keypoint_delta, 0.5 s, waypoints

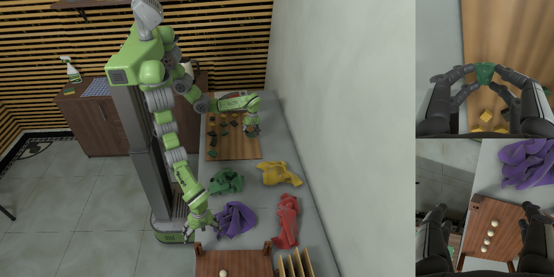R -81 950 477, 0 100 0, 96 0 28, 126, tips 18 -74 147, 18 74 147, -18 74 147, -18 -74 147. L 212 1058 1182, 1 100 -1, -100 0 -4, 32, tips 18 24 146, 18 -25 146, -18 -16 146, -18 16 146. Base. Camera 1129, -4 68 74, 100 6 0

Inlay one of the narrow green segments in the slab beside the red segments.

R500500500i500500500m500500500r500500500 L471493625518499522478500479t500492497i500512497m500512495r500488495 B500500500
